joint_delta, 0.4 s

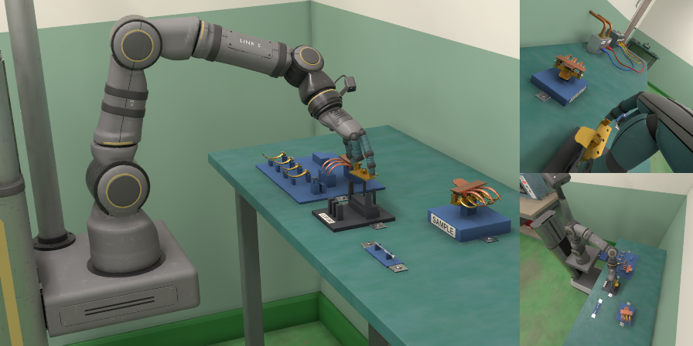R joints -2 6 -9 104 -47 59 109, 480 -165 894, 25 -9 -96, 0 -100 9, 41, tips 13 3 105, 13 75 105, 5 38 53. Torso joints 358. Base. Camera -163 -1524 1399, 30 90 -32, 94 -33 -5

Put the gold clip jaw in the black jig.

R507496492523481469520485t501514500i500486500m500500501 B500500500
